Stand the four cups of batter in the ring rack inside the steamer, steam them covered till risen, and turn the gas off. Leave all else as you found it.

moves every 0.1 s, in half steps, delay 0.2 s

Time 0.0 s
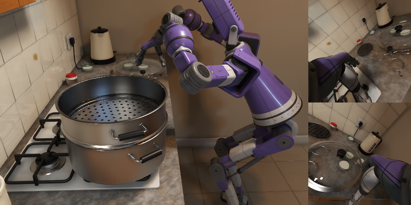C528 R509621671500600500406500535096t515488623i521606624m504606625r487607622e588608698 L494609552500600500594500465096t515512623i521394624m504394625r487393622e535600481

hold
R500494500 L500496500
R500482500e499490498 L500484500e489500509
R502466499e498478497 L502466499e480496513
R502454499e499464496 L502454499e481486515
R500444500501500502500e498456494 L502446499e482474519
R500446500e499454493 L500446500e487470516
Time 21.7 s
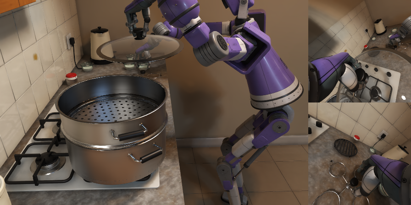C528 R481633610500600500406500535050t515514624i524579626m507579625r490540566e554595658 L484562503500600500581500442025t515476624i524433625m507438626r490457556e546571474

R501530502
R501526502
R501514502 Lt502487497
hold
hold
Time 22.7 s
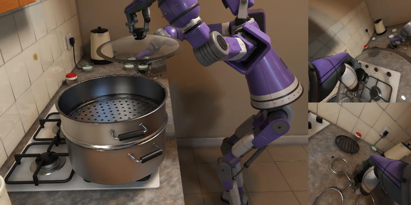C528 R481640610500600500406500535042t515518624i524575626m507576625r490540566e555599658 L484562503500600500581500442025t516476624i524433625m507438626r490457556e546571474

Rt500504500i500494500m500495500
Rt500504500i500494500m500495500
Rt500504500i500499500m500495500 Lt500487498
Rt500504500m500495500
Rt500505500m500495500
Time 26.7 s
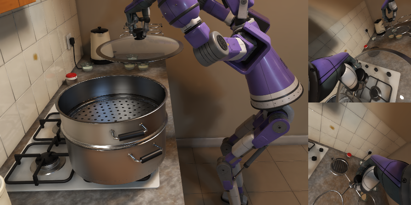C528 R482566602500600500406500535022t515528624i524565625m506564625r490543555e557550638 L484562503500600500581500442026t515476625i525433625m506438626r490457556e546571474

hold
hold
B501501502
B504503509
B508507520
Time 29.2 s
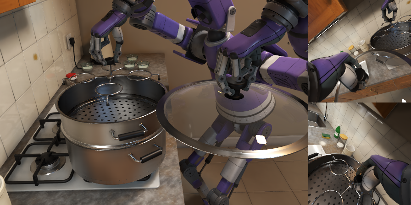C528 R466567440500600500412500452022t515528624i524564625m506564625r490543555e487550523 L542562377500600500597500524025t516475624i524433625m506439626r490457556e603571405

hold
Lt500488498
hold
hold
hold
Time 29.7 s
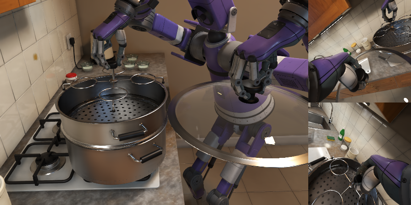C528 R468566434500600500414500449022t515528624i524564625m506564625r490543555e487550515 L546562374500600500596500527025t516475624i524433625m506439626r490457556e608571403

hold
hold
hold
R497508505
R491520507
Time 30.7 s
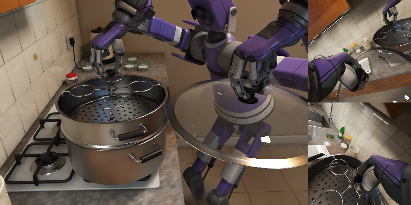C528 R465575435500600501414501449022t515528624i524564625m506564625r490543556e483553518 L546562374500600500596500527025t515476624i524433625m506439626r490457556e608571403

R498564501505500496500
R500546500502500496500
R500532500
R501520502502500499500
R500514503
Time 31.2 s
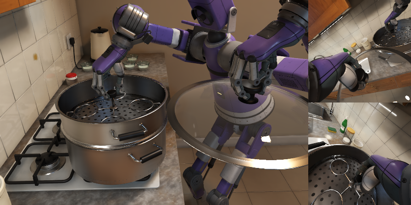C528 R465591435504600504414505449022t516528624i524565625m506564625r490543555e478562519 L546562374500600500596500527025t514475624i524433625m506438626r490457556e608571403

R497508500
R495504497
R496502495 Lt502487497
R496502495
R499504498498500501500
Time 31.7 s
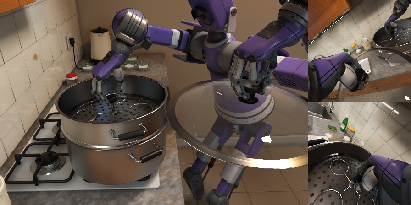C528 R465594435504600505414506449022t516528624i524565625m506564625r490543555e477564518 L546562374500600500596500527025t514475624i524433625m506438626r490457556e608571403

R500506500
R502508503497500502500
R505508506495500504500
R506510508494500505500
R506508508494500505500
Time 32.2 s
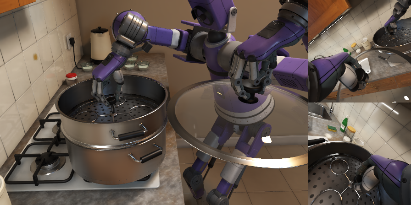C528 R465596434503600503414504449022t516527624i524564625m506564625r490543555e477565519 L546562374500600500596500527025t515475624i524433625m506438626r490457556e608571403

R504504505
hold
hold
R501500502
hold
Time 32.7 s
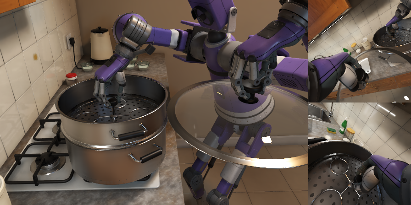C528 R465597435500600500414500449022t516528624i524564625m506564625r490543555e475566521 L546562374500600500596500527025t515475624i524433625m506438626r490457556e608571403

hold
hold
Rt500509498i499496499m500496499
Rt500501500i500499500m500499500
Rt500499500i500501500m500501500
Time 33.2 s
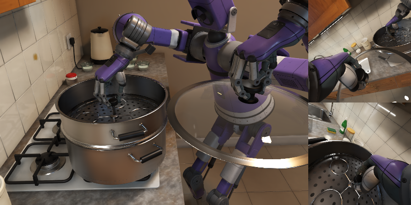C528 R465597435500600500414500449022t516527624i524564625m506564625r490543555e475566521 L546562374500600500596500527025t515475624i524433625m506438626r490457556e608571403

Rt500498500i500502500m500502500
Rt500498500i500503500m500503500
Rt500498500i500503500m500503500
Rt500493500i500508500m500509500r500499504
Rt500492500i500509500m500510500r500499505
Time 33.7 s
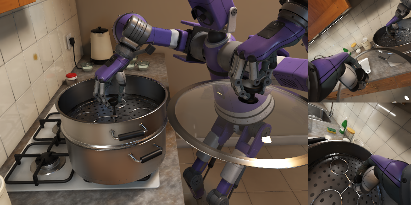C528 R465597435500600500414500449028t516525625i524567625m506567626r490543555e475566521 L546562374500600500596500527025t515475624i524433625m506438626r490457556e608571403

Ri500508500r500499506
Rr500499505
Rr500499505
Rr500499504
hold
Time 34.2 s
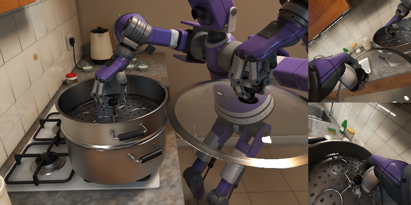C528 R465597435500600500414500449046t515517625i524577625m506577626r490541563e475566521 L546562374500600500596500527025t515475624i524433625m506438626r490457556e608571403

hold
Lt500487497
hold
R498492501
R498476501
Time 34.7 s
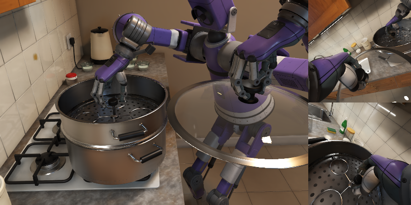C528 R465597435500600500414500449046t515516625i524577625m506577626r490541566e475566521 L546562374500600500596500527025t515475624i524433625m506438626r490457556e608571403

R499452508t500495500i500505500m500505500
R495430519t500489500i500511500m500511500
R485430545500506500500t499484500i500515500m500515500
R474452577500514500500t500482500i500517500m500517500
R466478598500518500500t500482498i499514500m500518499
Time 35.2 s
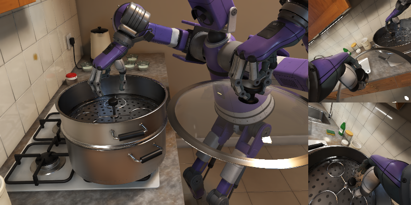C528 R464586438500600500414500449060t515510625i524585626m506585626r490541566e476561522 L546562374500600500596500527025t515475624i524433625m506438626r490457556e608571403

R463494605500516500500t500487498i499510499m500514499
R463498608500516500500i500507499
R465500607502518499500i500505499m500503500
R463500605502518499500e485498591
R463500605502516499500e492496593
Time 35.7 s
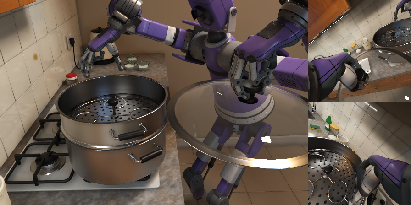C528 R455582463500600499407499462096t515488623i524604625m506606625r490541566e469559541 L546562374500600500596500527025t515475624i524433625m506438626r490457556e608571403

R465502607500516500500e495502593
R469506606500518500500
R471510609502518499500
R476518608502518499500
R479520606500518500500
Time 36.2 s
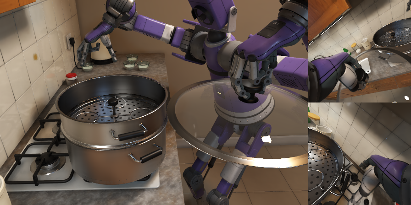C528 R446583490500600499403500477096t515488623i523605625m506606625r490541566e466560565 L546562374500600500596500527025t515475624i524433625m506438626r490457556e608570403

R483524608500518500500
R485524606502518499500
R484526609502518499500
R484526609502518499500
R485526606502518499500
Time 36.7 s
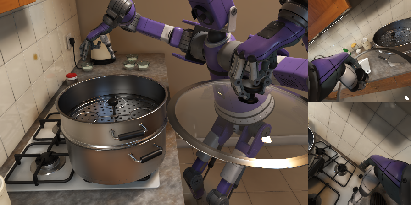C528 R441589518500600499400500493096t515488623i523605625m506606625r490541566e469567588 L546562374500600500596500527025t515475624i524433625m506438626r490457556e608570403

R486526608500518500500
R487526607500516500500
R487526607501518502500
R489526608503518500500
R492526606502518499500
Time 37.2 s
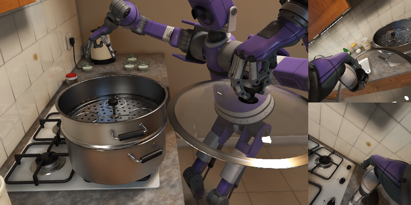C528 R437596546500600499400500509096t515488623i523605625m506606625r490541566e479576609 L546562374500600500596500527025t515475624i524433625m506438626r490457556e608570403

R493526610500518500500
R495526611500518500500
R497528609500518500500
R500528607500518500500e562526540
R501528608500520500500e563528535
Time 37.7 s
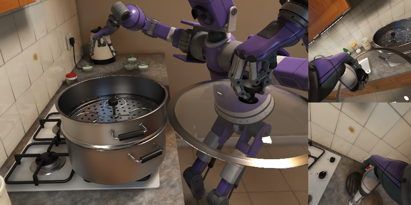C528 R435603574500600500403500525096t515488623i523605625m506606625r490541566e495584625 L546562374500600500596500527025t515475624i524433625m506438626r490457556e608570403

R503526607500518500500e562526527
R506526607501518502500e561520526
R509528608501518502500e560518521
R511528608500518500500e559516517
R514528608500518500500e554516514
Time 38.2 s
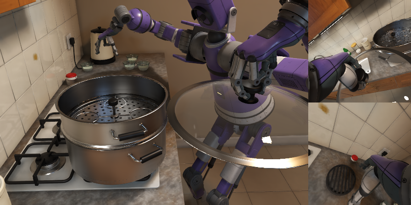C528 R435610602500600500409500541096t515488623i523605625m506606625r490541566e512590634 L546562374500600500596500527025t515475624i524433625m506438626r490457556e608571403

R514528608500520500500e551514510
R516528607502520499500e546512510
R519528608502518499500e545510508
R522526605501518502500e540512502
R525526605501518502500e535512503
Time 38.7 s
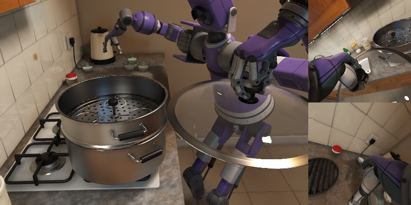C528 R438617630501600499417501556096t515488623i523605625m506606625r490541566e526594637 L546562374500600500596500527025t515475624i524433625m506438626r490457556e608571403

R525528603500518500500e531510501
R526528604500518500500e526510500
R529526605501520502500e521504501
R530528603501518502500e518502501
R533528604502518499500e510504500
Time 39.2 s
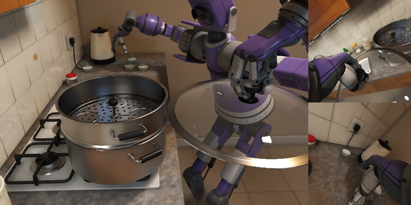C528 R444624657500600499427501568096t515488623i523605625m506606625r490541566e534597638 L546562374500600500596500527025t515475624i524433625m506438626r490457556e608570403

R535528602502518499500e503504500
R534526601501518502500e500504500
R535526602501518502500e494504499
R532528599500518500500e486500498
R530530593502518499500e474498500
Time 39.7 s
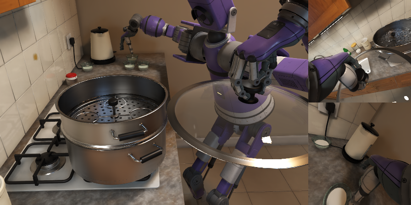C528 R453631684500600499439500579096t515488623i523605625m506606625r490541566e537598638 L546562374500600500596500527025t515475624i524433625m506438626r490457556e608571403

R523532574503514500500
R513532546501508502500
R507524522
R501512507
hold
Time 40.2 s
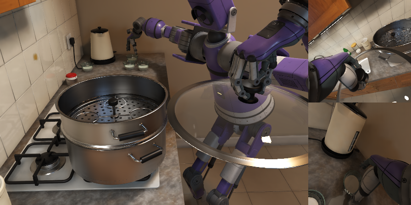C528 R459639702500600499449501586096t515488623i523605625m506606625r490541566e532598637 L546562374500600500596500527025t515475624i524433625m506438626r490457556e608571403

hold
hold
hold
R501500502
hold
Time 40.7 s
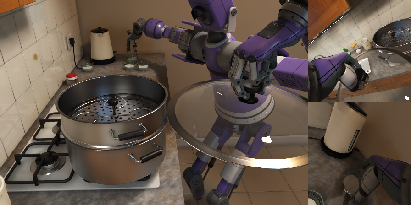C528 R459640703500600500449500586096t515488623i523605625m506606625r490541566e532598637 L546562374500600500596500527025t515475624i524433625m506438626r490457556e608571403

hold
hold
hold
hold
hold
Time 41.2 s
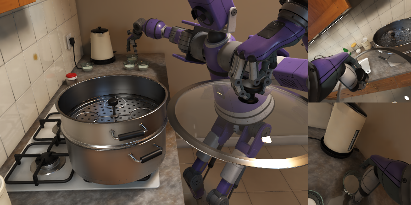C528 R459640703500600500449500586096t515488623i523605625m506606625r490541566e532598637 L546562374500600500596500527025t515475624i524433625m506438626r490457556e608571403

hold
hold
Li498507499m501506497
hold
hold
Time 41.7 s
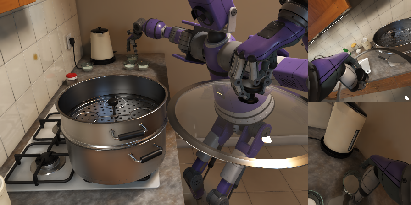C528 R459640703500600500449500586096t515488623i523605625m506606625r490541566e532598637 L546562374500600500596500527025t515475624i524433625m506438626r490457556e608571403

hold
R500502503
hold
hold
hold
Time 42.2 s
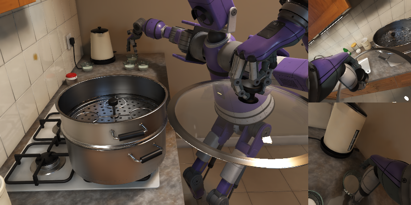C528 R459640703500600500449500586096t515488623i523605625m506606625r490541566e532598637 L546562374500600500596500527025t515475624i524433626m507438626r490457556e608571403

hold
hold
hold
hold
hold
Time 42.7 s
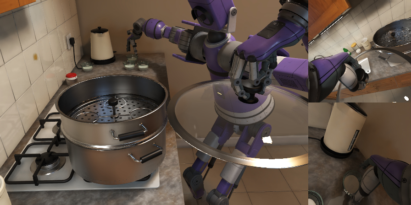C528 R459640703500600500449500586096t515488623i523605625m506606625r490541566e532598637 L546562374500600500596500527025t515475624i524433626m507438626r490457556e608571403

hold
hold
R498516501
R498534501
R498544501
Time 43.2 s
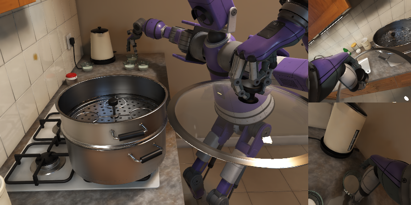C528 R459640703500600500449500586096t515488623i523605625m506606625r490541566e532598637 L546562374500600500596500527025t515475624i524433626m507438626r490457556e608571403

R498542501e498516497
R498524501e499514496
hold
R501502502
Rt500508501i500497501m500497500
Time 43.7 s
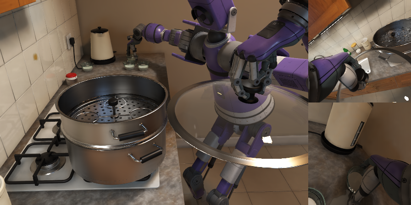C528 R458649703500600500449500586096t515488623i523605625m506606625r490541566e531601637 L546562374500600500596500527025t515475624i524433626m507438626r490457556e608571403

Rt500513501i500491501m500491500
Rt500516501i500488501m500488500
Rt500513500i500490499m500488500
Rt500499500i500498500m500488500 Lt502487497
Rt500504500m500499500
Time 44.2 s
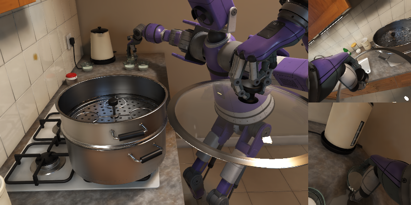C528 R459649703500600500449500586080t515501624i523595626m506596625r490541566e531602637 L546562374500600500596500527025t515475624i524433626m507438626r490457556e608571403

Rt500511501i500496501m500499500r500500499
Rt501521500i500493501m500499500r500500497
Rt501520500i500491501m500494500
Ri499488501m500492499r500500497
Ri499487501m500491499r500500497
